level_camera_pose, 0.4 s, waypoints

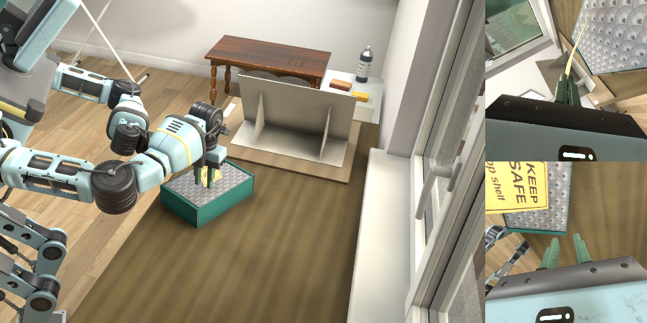R -53 839 1128, 0 100 0, 91 0 -42, 28. L -98 816 1255, 86 34 38, -49 75 45, 0. Base. Camera 1002, 4 56 83, 100 -7 0
R487710532500600500591500458028 L476704564586534538451575545000 B500500500

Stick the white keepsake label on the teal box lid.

R487710532500600500590500457028 L477712562587532538453577543000
